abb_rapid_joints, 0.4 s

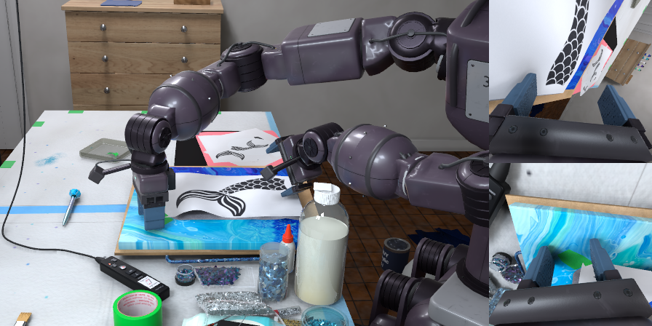R joints 50 75 -36 81 79 -81 44, 657 -518 59, 0 0 -100, -50 -87 0, 55. L joints 92 -9 -81 76 -110 37 -96, 357 -418 94, -23 -73 -64, -20 -61 77, 93. Torso joints 159. Camera 1321 270 607, -71 -59 -39, -65 76 3
T_ROB_R: MoveAbsJ [50.0,74.9,-35.7,80.9,78.7,-80.6,43.7], vmax, fine, tool0;
T_ROB_R: g_MoveTo 55.3;
T_ROB_L: MoveAbsJ [91.7,-9.0,-80.5,76.0,-110.0,36.9,-95.8], vmax, fine, tool0;
T_ROB_L: g_MoveTo 93.0;
Set_torso [158.5];

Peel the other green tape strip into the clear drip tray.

T_ROB_R: MoveAbsJ [49.6,73.7,-36.1,79.4,77.8,-79.4,43.0], vmax, fine, tool0;
T_ROB_L: MoveAbsJ [91.5,-9.2,-80.6,75.4,-109.6,36.5,-96.6], vmax, fine, tool0;
T_ROB_L: g_MoveTo 94.0;
